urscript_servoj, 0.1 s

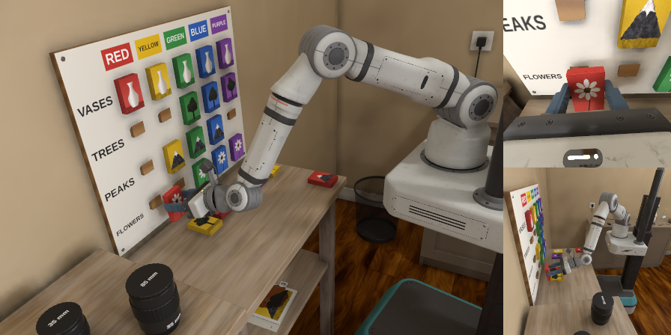R joints -57 60 92 53 -55 -24, 584 530 871, 93 23 -28, 25 -97 2, 55. Torso joints 500. Camera -200 1028 1436, 62 -63 -47, -74 -66 -9
servoj([-0.9870, 1.0396, 1.6042, 0.9268, -0.9512, -0.4269])
rq_move(127)
set_torso([0.500])

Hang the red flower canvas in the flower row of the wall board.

servoj([-1.0039, 1.1207, 1.4739, 0.9738, -1.0381, -0.4561])
rq_move(129)
